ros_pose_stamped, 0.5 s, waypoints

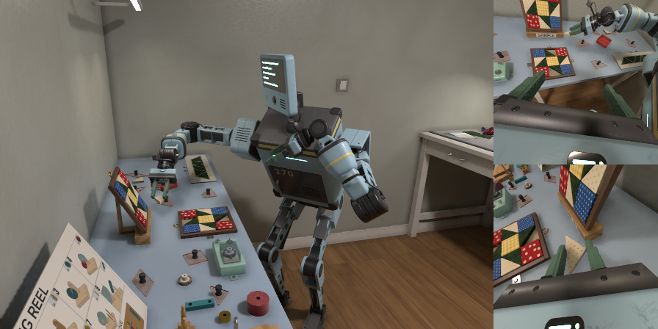R 585 -390 69, 73 39 -56, 46 -89 -1, 37. L 391 18 249, 27 -80 -54, -94 -34 3, 110. Base. Camera 1530 599 637, -81 -49 -31, -52 85 0
right_pose: {position: {x: 0.5855, y: -0.3896, z: 0.0692}, orientation: {x: -0.858, y: -0.207, z: -0.456, w: 0.116}}
right_gripper: {position: 0.0365}
left_pose: {position: {x: 0.3913, y: 0.0182, z: 0.2486}, orientation: {x: 0.723, y: -0.498, z: 0.385, w: 0.285}}
left_gripper: {position: 0.1100}
base: {forward: 0.0000, left: 0.0000, turn_left: 0.000}

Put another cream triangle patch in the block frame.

right_pose: {position: {x: 0.5796, y: -0.2708, z: 0.0626}, orientation: {x: -0.883, y: -0.072, z: -0.461, w: 0.045}}
right_gripper: {position: 0.0311}
base: {forward: 0.0000, left: 0.0002, turn_left: 0.000}
